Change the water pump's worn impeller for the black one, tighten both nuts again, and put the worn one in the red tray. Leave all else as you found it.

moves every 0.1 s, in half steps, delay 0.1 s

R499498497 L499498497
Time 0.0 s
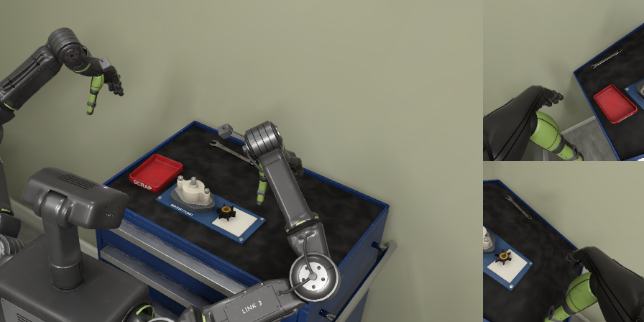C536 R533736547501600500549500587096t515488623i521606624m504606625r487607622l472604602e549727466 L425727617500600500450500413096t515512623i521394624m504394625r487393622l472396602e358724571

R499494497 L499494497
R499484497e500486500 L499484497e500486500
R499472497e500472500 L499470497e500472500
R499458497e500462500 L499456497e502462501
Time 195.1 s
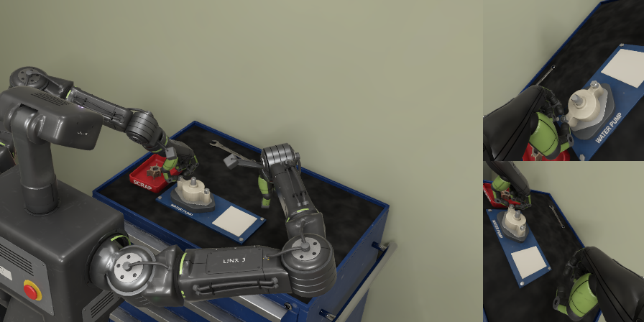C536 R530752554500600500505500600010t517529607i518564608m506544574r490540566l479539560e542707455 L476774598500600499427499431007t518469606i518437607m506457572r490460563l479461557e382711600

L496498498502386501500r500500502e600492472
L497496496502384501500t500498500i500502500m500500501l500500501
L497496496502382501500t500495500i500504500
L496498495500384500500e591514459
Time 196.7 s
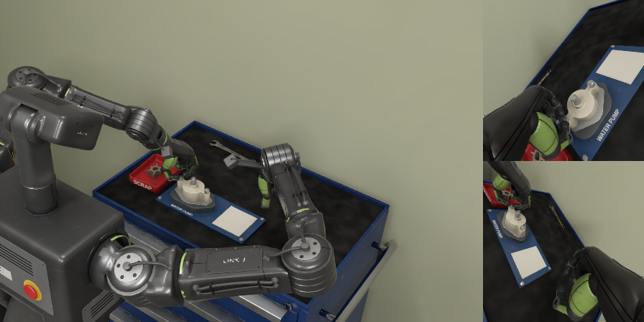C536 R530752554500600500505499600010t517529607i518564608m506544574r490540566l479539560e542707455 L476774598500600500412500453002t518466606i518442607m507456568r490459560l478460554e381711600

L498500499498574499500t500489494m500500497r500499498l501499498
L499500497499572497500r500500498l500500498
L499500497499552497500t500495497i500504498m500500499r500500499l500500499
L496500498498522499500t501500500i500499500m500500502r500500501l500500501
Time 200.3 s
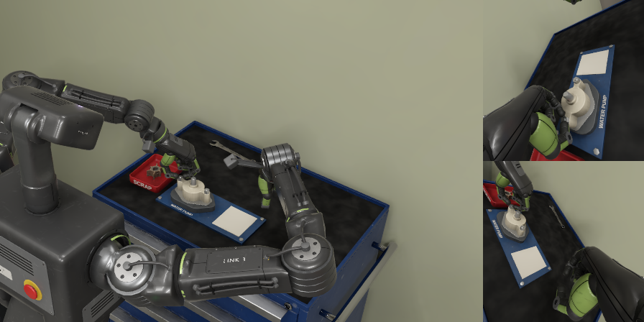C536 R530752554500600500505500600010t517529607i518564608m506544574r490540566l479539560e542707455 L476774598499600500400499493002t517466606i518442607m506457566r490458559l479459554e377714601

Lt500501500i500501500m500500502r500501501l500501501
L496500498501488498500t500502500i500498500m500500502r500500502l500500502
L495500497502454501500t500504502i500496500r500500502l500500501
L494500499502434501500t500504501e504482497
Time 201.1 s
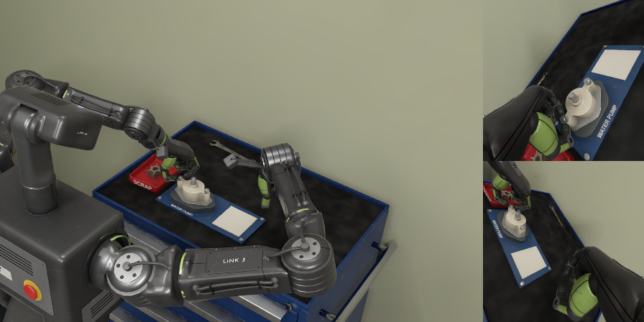C536 R530752554500600500505499600010t517529607i518564608m506544574r490540566l479539560e542707455 L476775598500600500415500447008t517470607i518437607m506457569r490459561l478459555e379714601

L496498498500394500500m500500502l501501503e581484483
L497496496502386501500m500500502r500500502l500500502
L497496496502384501500m500500502
L497498496500384500500t500495500i500505501r500500502l500500501e600510463
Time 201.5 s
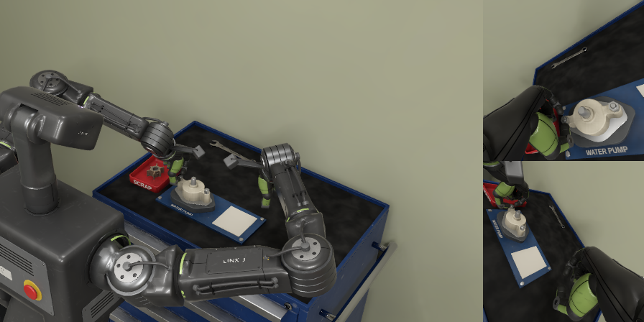C536 R530752554500600500505500600010t517529607i518564608m506544574r490540566l479539560e542707455 L475774598500600500478500402008t517470607i518437607m506457572r490460565l479461559e395711598

L497498496500384500500e594504456
L496498495499410502500e572496461
L495498497499456502500t501499498i501501498
L496498500500514500500t501498498i501502497m500499498r500500498l500500499
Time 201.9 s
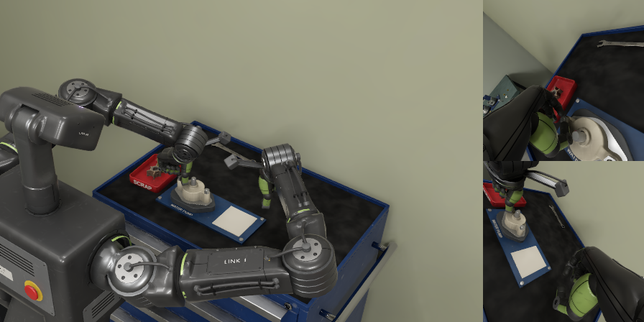C536 R530752554500600501505499600010t517529607i518564608m506544574r490540566l479539560e542707455 L476774597500600500549500413002t517466607i518441609m506457574r490460566l479461559e414712590

L496500503500572500500t501497498i501503498r500500497l500500498e453480521
L495500504498606499500m500500497
L495500502497616501500t500495498i500503499r500499498l500500498
L496500503499618502500t500494498i500503499m500500498
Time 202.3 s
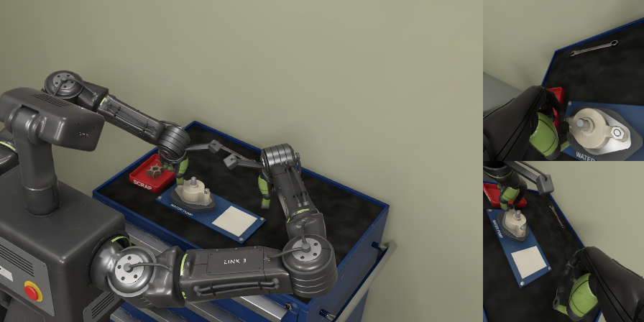C536 R530752554500600501504499600010t517529607i518564608m506544574r490540566l479539560e542707455 L476774597500600500495500400002t518467606i519442607m506456571r490460563l479461558e405709594

L497500501500618500500i500504498m500500498r499499498l500499498
L498500499499612497500t500493497i501505499e412516522
L498500499499596497500t500493496i501506498m500500498r500500498l500499498
L498500499498588499500t500492496m500500498r500500498
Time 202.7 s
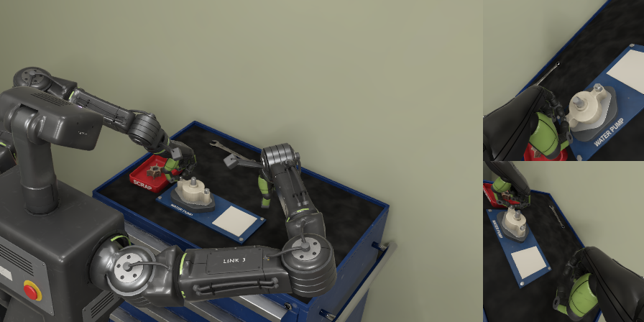C536 R530752554500600501505499600010t517529607i518564608m506544574r490540566l479539560e542707455 L476774598499600500422500437002t518466606i519441607m506456569r490459561l478460556e385711600

L498500499498582499500t500492496i501507497m500499498r500499498l501500498
L498500499499576497500t500491495i501508496m500499498r500499498
L498500499499572497500t501490495m500499498r500499498l500499498
L498498499499558497500t500495497i501505498m500500499r500500499l500500499
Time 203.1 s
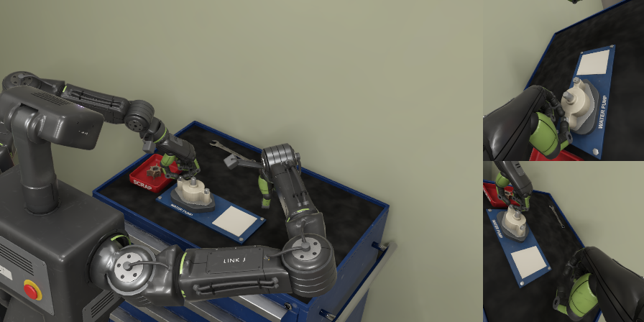C536 R530752554500600500505500600010t517529607i518564608m506544574r490540566l479539560e542707455 L476774598500600500400500491002t518465606i518441607m506455567r490458559l479460554e377715601

Lt500499500i500501500m500501501r500500501l500500501
L498500499500492500500t500502500i500498500e505488498
L496500498502458501500t500505501i499496500e500466496
L496498500500436500500e502476496
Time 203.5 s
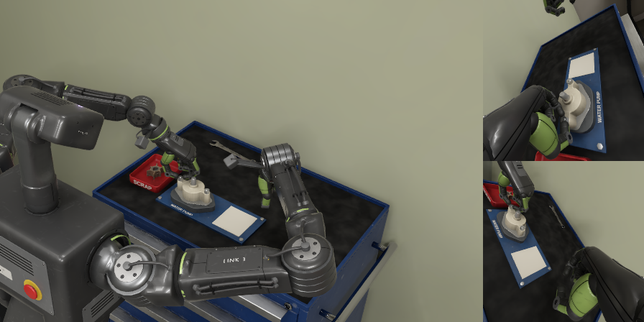C536 R530752554500600500505500600010t517529607i518564608m506544574r490540566l479539560e542707455 L476774598500600500400500502003t518466606i518441607m506456567r490458559l478459554e377717602

L496496500500426500500t500503500
L496498500500420500500i500498500m500500503r500501503l500501502
L498498499501416498500m500500505r500501504l501502503
L498498499500410500500m500500506r500501505
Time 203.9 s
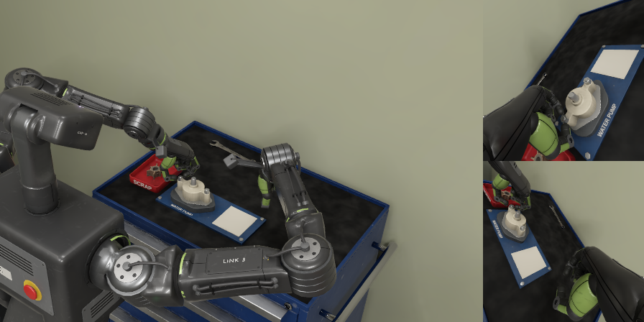C536 R530752554500600501505499600010t517529607i518564608m506544574r490540566l479539560e542707455 L475774598500600500414500448008t518470607i518437607m506456569r490459561l478460555e379712601

L496498498500396500500r500501503l501501503e581486483
L496496498502388501500r500500502
L497496496502388501500m500500501
L497498496500386500500r500500501l500499501e600506463
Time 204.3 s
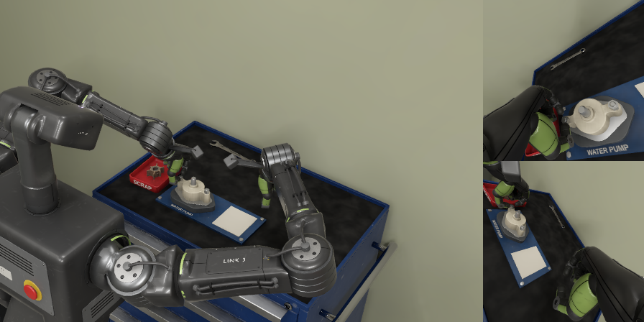C536 R530752554500600500505500600010t517529607i518564608m506544574r490540566l479539560e542707455 L475774598500600500475500403009t518470606i518436607m506457573r490460565l479461559e394710598

L496498495500388500500
L496498495499418502500
L496500495499464502500
hold
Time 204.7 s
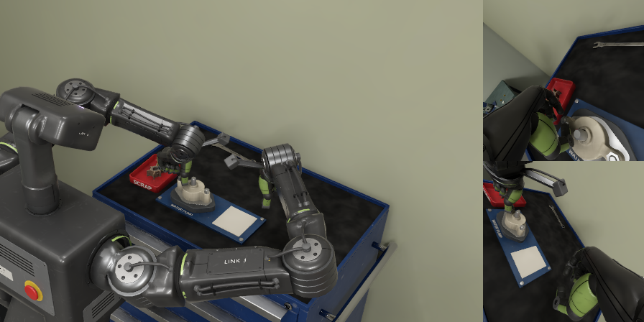C536 R530752554500600500505499600010t517529607i518564608m506544574r490540566l479539560e542707455 L476774597500600500542500409009t518470606i518436607m506457574r490460566l479461559e412712591

hold
hold
hold
hold
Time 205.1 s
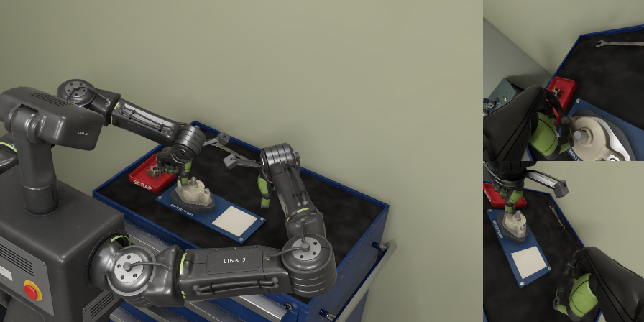C536 R530752554500600501504499600010t517529607i518564608m506544574r490540566l479539560e542707455 L475774597500600500543500410009t518470606i518436607m506457574r490460566l479461559e413712591

L500498500
L498498499
hold
hold
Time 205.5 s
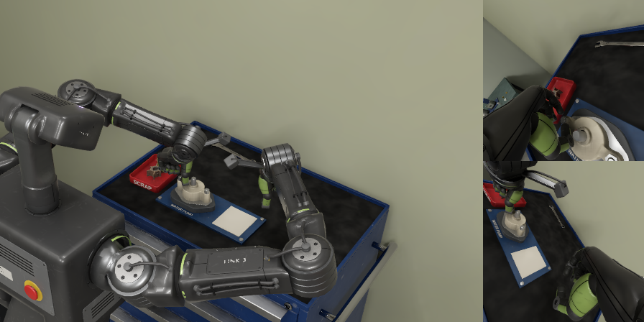C536 R530752554500600501505499600010t517529607i518564608m506544574r490540566l479539560e542707455 L476774597500600500543500410009t518470606i518436607m506457574r490460566l479461559e413713591

L498500499500498500500t500499500i500501500
L496500498500488500500t500495500i500505500e512490490
L496502498500480500500e516484486
L498500499501484498500i501505500
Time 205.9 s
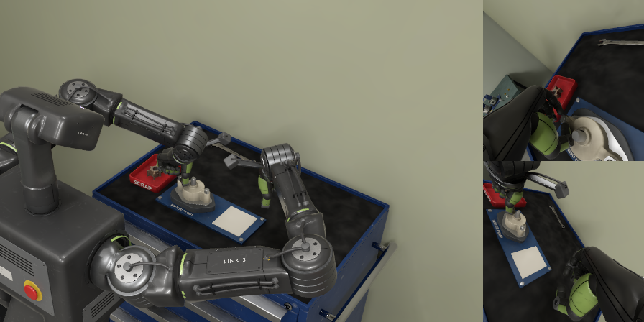C536 R530752554500600500505500600010t517529607i518564608m506544574r490540566l479539560e542707455 L475775597500600500548500412005t518468606i518439608m507457574r490460566l479461559e414712590

Lt500502500i500501500
L496498500t501496497i501506497m500500499r500500499l500500499
L496498500500506500500t502487492i503514491m500500497r500500497l500500497
L497498501500530500500t503478487i505520486
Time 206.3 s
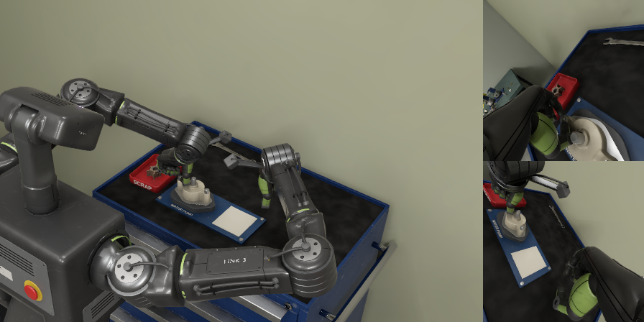C536 R530752554500600500505499600010t517529607i518564608m506544574r490540566l479539560e542707455 L475775597500600500552500415002t518466606i518441607m507457573r490460565l479461559e415711589

L497498501500556500500t502480488m500500497r500500497e465482516
L497498501500568500500t502479487i505520486m500500497r500500497l501499498
L497498501500570500500t502480488i505520487m500500497l501499498e448502527
L499498502500570500500t501481489i504519488m500500497r500500497l501499498
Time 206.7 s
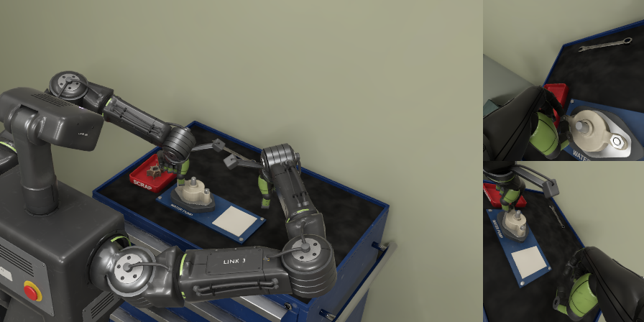C536 R530752554500600501505499600010t517529607i518564608m506544574r490540566l479539560e542708455 L475775597500600500513500401001t519465606i518441608m507457569r490460562l479460556e408708592

L499500502500566500500t501482489i504518488m500500497r500500497l500500498
L500500500500540500500t501484490i504517489m500500497l500500498
L498500499500514500500t500485491i503515490m500500497r500499497l500500498
Lt499486492l500499498
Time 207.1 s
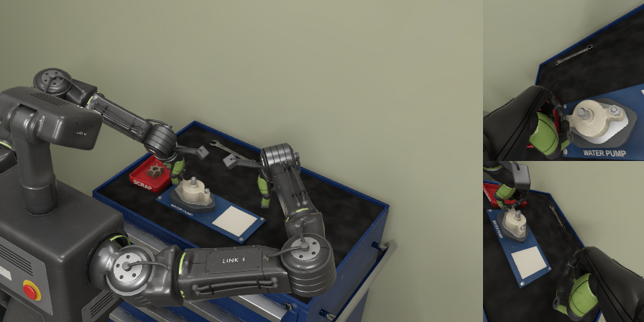C536 R530752554500600500504499600010t517529607i518564608m506544574r490540566l479539560e542707455 L475775597500600500475500403001t519465606i518442608m507456566r491460559l479460553e398709596

Lt499487492i503514491m500499498
L498500499498504499500t499487493i502513492r499499499
L500500500498524499500t500488493l500499499e482496504
L500500500500544500500t500488493m500499499r499499499
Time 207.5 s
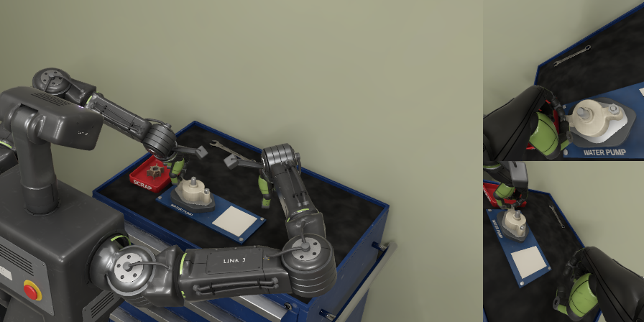C536 R530752554500600501505499600010t517529607i518564608m506544574r490540566l479539560e542707455 L476775597500600500471500404002t519465606i518442608m507456563r490459557l479459551e397709597

L498500499500552500500r500498499
L498500499500556500500
L501500498500556500500e459508510
L501500498501552498500
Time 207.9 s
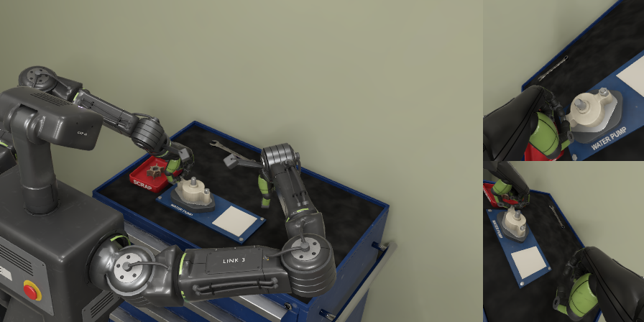C536 R530752554500600501505499600010t517529607i518564608m506544574r490540566l479539560e542707455 L476775598500600500437500423003t520466606i518442608m507455563r490457556l478458551e388709599

L499500497501534498500
hold
hold
hold
